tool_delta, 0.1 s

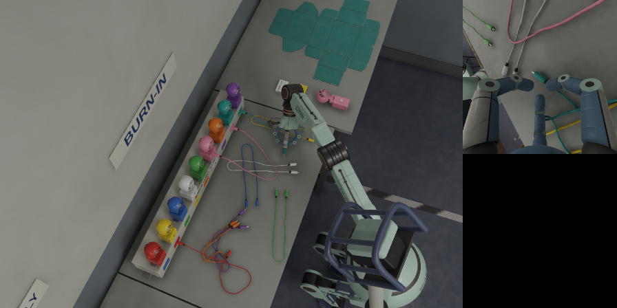R 166 1838 1029, -10 80 -60, 14 61 78, 22, tips 0 -19 133, 17 10 133, -16 9 133. Base. Camera 1868, -4 88 47, 100 4 0

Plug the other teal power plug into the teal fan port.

R500500500500500500501t500499500i500500500m500500500
